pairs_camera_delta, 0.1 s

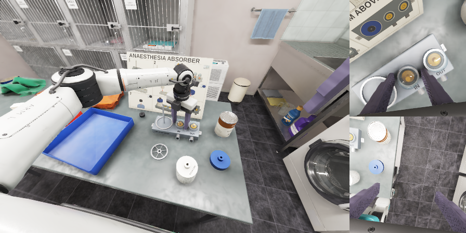R 371 -12 247, 0 70 71, 98 15 -15, 128. L 28 35 596, 0 70 71, 79 43 -43, 61. Base. Camera 503, 0 -70 -71

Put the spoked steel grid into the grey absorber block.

R: position x=+0 y=+0 z=+0 | L: position x=+0 y=-3 z=-4 | base forward=+0 left=+0 turn_left=+0.0
